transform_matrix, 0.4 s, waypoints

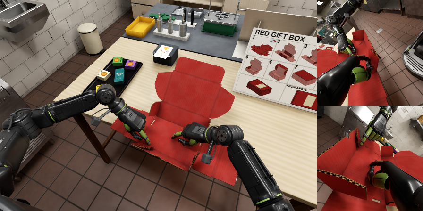R 508 -79 851, 3 13 -99, 22 97 13, 0, tips 32 78 95, 29 111 121, 5 40 64, -10 38 59, -22 37 54. L 450 126 875, 1 0 -100, 2 100 0, 0, tips 32 -78 94, 28 -110 121, 6 -40 64, -10 -37 59, -22 -38 55. Base. Camera 143 -158 1549, 56 31 -77, 42 -91 -5
right matrix: -0.976 0.218 0.029 0.508 0.220 0.967 0.131 -0.079 0.001 0.134 -0.991 0.851; gripper: 0.000; thumb: 0.032 0.078 0.095; index: 0.029 0.111 0.121; middle: 0.005 0.040 0.064; ring: -0.010 0.038 0.059; little: -0.022 0.037 0.054
left matrix: -1.000 0.017 0.007 0.450 0.017 1.000 0.005 0.126 -0.006 0.005 -1.000 0.875; gripper: 0.000; thumb: 0.032 -0.078 0.094; index: 0.028 -0.110 0.121; middle: 0.006 -0.040 0.064; ring: -0.010 -0.037 0.059; little: -0.022 -0.038 0.055
base: 0.000 0.000 0.000

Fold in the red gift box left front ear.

right matrix: -0.976 0.218 0.019 0.506 0.219 0.973 0.071 -0.084 -0.003 0.074 -0.997 0.837; index: 0.026 0.090 0.127; ring: -0.010 0.037 0.059
left matrix: -1.000 -0.014 0.007 0.466 -0.014 1.000 -0.027 0.140 -0.007 -0.027 -1.000 0.899; thumb: 0.033 -0.078 0.094; index: 0.030 -0.111 0.121; middle: 0.006 -0.041 0.065
